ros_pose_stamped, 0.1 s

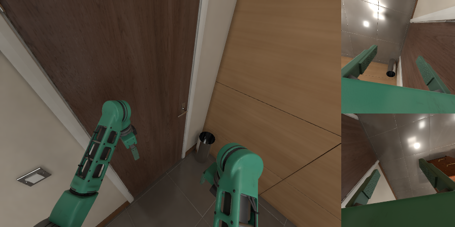R 470 72 1235, 0 0 -100, 0 -100 0, 104. L 317 448 1227, 0 0 -100, 0 100 0, 104. Base. Camera 253 64 1773, 47 57 -68, 77 -63 0
right_pose: {position: {x: 0.4704, y: 0.0715, z: 1.2348}, orientation: {x: 1.000, y: 0.000, z: 0.000, w: 0.000}}
right_gripper: {position: 0.1040}
left_pose: {position: {x: 0.3171, y: 0.4483, z: 1.2274}, orientation: {x: 0.000, y: 1.000, z: 0.000, w: 0.000}}
left_gripper: {position: 0.1040}
base: {forward: 0.0000, left: 0.0000, turn_left: 0.000}

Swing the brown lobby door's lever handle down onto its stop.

right_pose: {position: {x: 0.4706, y: 0.0719, z: 1.2350}, orientation: {x: 1.000, y: 0.000, z: 0.000, w: 0.000}}
left_pose: {position: {x: 0.3172, y: 0.4488, z: 1.2276}, orientation: {x: 0.000, y: 1.000, z: 0.000, w: 0.000}}
base: {forward: -0.0011, left: 0.0095, turn_left: -0.040}
